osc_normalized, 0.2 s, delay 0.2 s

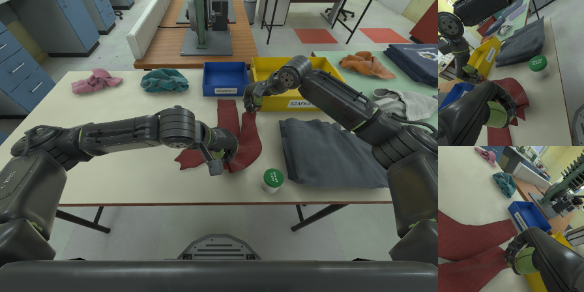R 583 -122 73, 0 1 -100, 82 57 0, 0, tips 17 43 122, 21 58 125, 5 58 124, -13 54 121, -28 56 109. L 362 -15 73, -1 0 -100, -58 81 1, 0, tips 16 -46 121, 21 -58 125, 4 -56 124, -12 -54 122, -27 -56 109. Base. Head 0 54. Camera 96 -1 514, 59 0 -81, 0 -100 0

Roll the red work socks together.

[0.095, 0.125, 0.007, 0.003, 0.004, -0.001, 1.00, 0.000, 0.000, 0.000, 0.000, 0.000, 0.000, 0.000, 0.000, 0.000, 0.000, 0.000, 0.000, 0.000, 0.000, 0.000, 0.089, 0.149, 0.005, 0.000, 0.000, 0.000, 1.00, 0.000, 0.000, 0.000, 0.000, 0.000, 0.000, 0.000, 0.000, 0.000, 0.000, 0.000, 0.000, 0.000, 0.000, 0.000, 0.000, 0.000, 0.000, 0.000, 0.000]
